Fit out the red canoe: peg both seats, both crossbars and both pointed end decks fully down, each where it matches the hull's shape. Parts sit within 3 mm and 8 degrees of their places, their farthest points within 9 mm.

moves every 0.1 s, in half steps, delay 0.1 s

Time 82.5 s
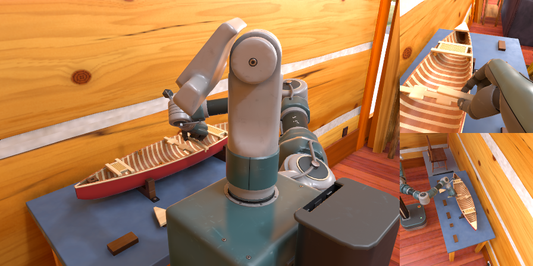C524 R479620512466583544580500560001t515535624i516559626m507545563r490543556l478541551e555569460

R389508502503488500500
R390516503502488499500
R396524502500490500500
R415528501501490502500e419512493
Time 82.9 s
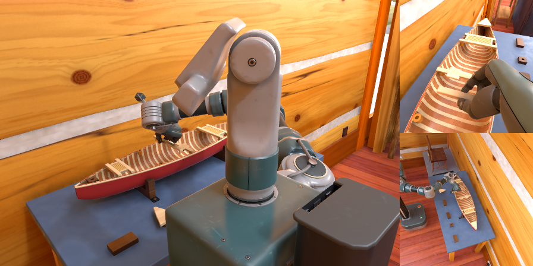C524 R456624513463583541575500566001t515535624i516559626m507545563r490543556l478541551e535571460

R438530499501492502500e441512492
R469518497e468512496
R491506497
hold
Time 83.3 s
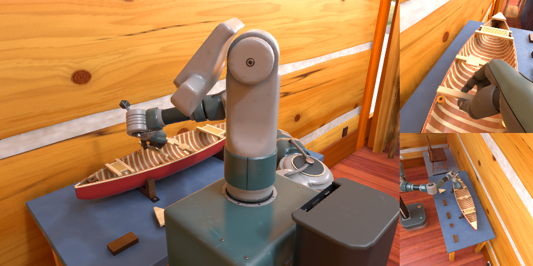C524 R447628513461583540572500569001t515535624i516559626m507545563r490543556l478541551e527572459

hold
hold
R495500496499502498500t503513496
R492502496499504498500
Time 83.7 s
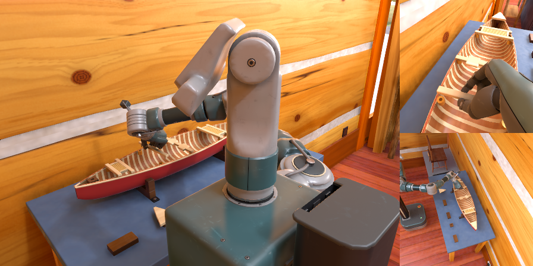C524 R447628513462583540573500569001t515535624i516559626m507545563r490543556l478541551e527573459

R489504495498506497500
R489504495498506497500
R491504497499506498500
R494504495497504500500
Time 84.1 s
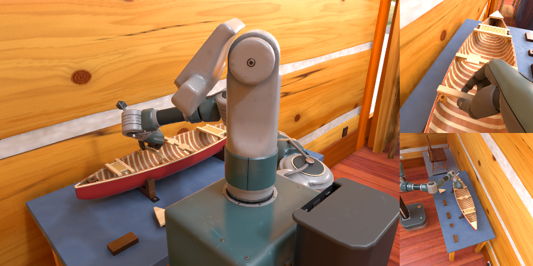C524 R445630513465584540576500565002t516535624i516559626m507545563r490543556l478541551e522574458

R497506495497504500500
R498508497
R499510498
R499510498
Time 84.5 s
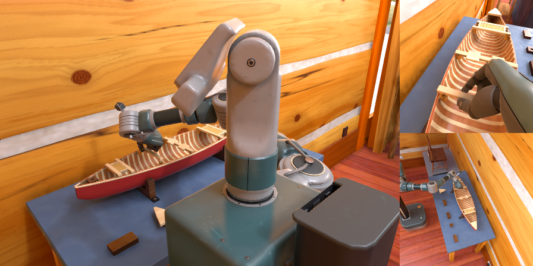C524 R444632512466585540577501564002t516535624i516559626m507545563r490543556l478541551e520575457

R500510497
R499508496
R500510497
R500510497
